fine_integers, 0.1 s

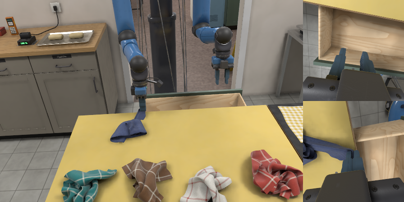R 514 -119 826, 6 0 -100, -100 0 -6, 4. L 414 268 889, 13 0 -99, -1 -100 0, 34. Base. Camera 1581 -21 1547, -84 -4 -54, 0 100 -7
51383,-11925,82597,-21879,21948,-667,386,41394,26829,88902,-31304,114,-2069,3387,0,0,0

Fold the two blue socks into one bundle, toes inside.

49103,-11681,82461,-22167,22178,16,0,41371,26825,88938,-31304,114,-2066,3387,-7,1,0
